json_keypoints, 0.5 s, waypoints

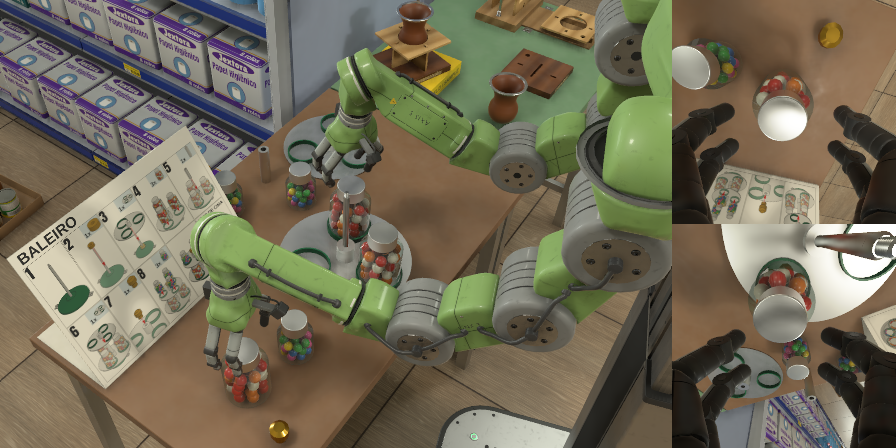R 519 -200 207, 15 -13 -98, 66 75 0, 66, tips 18 -41 147, 18 41 147, -18 40 147, -18 -41 147. L 571 208 155, -1 0 -100, 5 100 0, 87, tips 19 51 146, 18 -52 146, -18 -52 147, -18 52 147. Base. Camera 206 823 1197, 21 -65 -73, -95 -31 0
{"right": {"points": [500.6, -184.2, 324.5, 490.0, -232.5, 207.0, 547.1, -167.9, 206.9], "thumb": [18.5, -41.4, 146.6], "index": [18.4, 40.9, 147.0], "middle": [-18.4, 40.4, 146.7], "ring": [-18.4, -40.7, 147.1]}, "left": {"points": [571.9, 207.9, 275.3, 573.8, 261.1, 155.2, 568.6, 154.0, 155.5], "thumb": [18.8, 51.4, 146.5], "index": [18.4, -51.8, 146.4], "middle": [-18.4, -51.6, 146.6], "ring": [-18.4, 51.6, 146.9]}, "base": [0.0, 0.0, 0.000]}

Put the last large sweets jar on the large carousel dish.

{"right": {"points": [604.7, -243.4, 302.8, 613.4, -303.4, 190.5, 663.6, -232.5, 190.1], "thumb": [18.3, -41.0, 146.6], "index": [18.4, 42.1, 147.0], "middle": [-18.4, 41.1, 146.6], "ring": [-18.4, -41.6, 147.1]}, "left": {"points": [573.2, 207.7, 274.4, 575.2, 261.3, 154.3, 569.8, 153.4, 154.6], "thumb": [18.8, 52.3, 146.4], "index": [18.4, -52.1, 146.4], "middle": [-18.4, -52.4, 146.6], "ring": [-18.4, 52.5, 146.7]}, "base": [0.1, 0.2, 0.001]}
